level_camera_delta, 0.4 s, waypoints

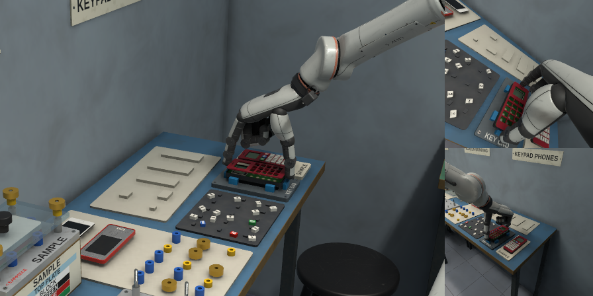R 109 652 1490, -1 100 1, -93 -2 36, 86, tips 22 -6 177, 21 139 178, 9 64 90, -14 60 80, -31 59 72. Base. Camera 705, 2 38 92, 100 -5 0

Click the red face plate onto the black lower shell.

R500506502499500501485t500509501i500492502m500500500r500500500l501499501 B500500500
